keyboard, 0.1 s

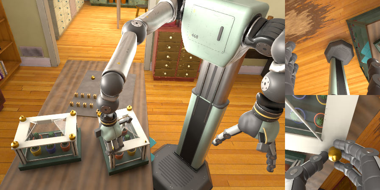R -85 681 519, 1 100 -2, 61 -2 -80, 20, tips 0 -16 144, 23 11 144, 0 22 147, -23 9 144. L 322 470 364, 1 100 0, -91 0 41, 126, tips 0 76 145, 23 -74 147, 0 -74 147, -23 -74 147. Base. Camera 847, 4 61 79, 100 -6 0

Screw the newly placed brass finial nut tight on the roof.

R> e12 x15 thumb 0 -1 1 middle 0 1 0
